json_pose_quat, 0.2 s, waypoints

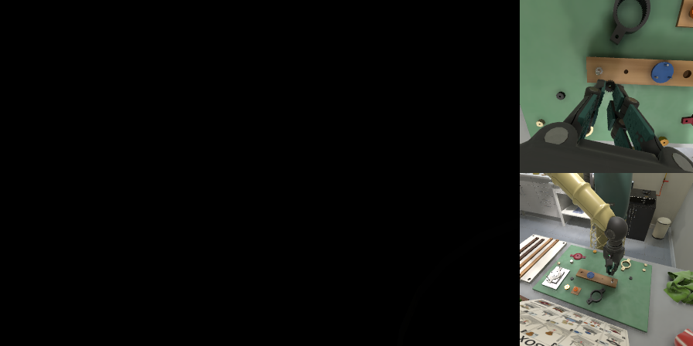R 766 -26 911, 1 0 -100, -58 -81 -1, 15. Base. Camera 498 -362 1361, 49 35 -80, 70 -71 12
{"arm": {"position": [0.766, -0.026, 0.911], "rotation": [0.003, -0.952, 0.305, -0.002], "gripper": 0.015}, "base": [0.000, 0.000, 0.000]}

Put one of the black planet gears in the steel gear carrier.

{"arm": {"position": [0.761, -0.114, 0.925], "rotation": [0.001, -0.898, 0.440, -0.005], "gripper": 0.010}, "base": [0.000, 0.000, 0.001]}
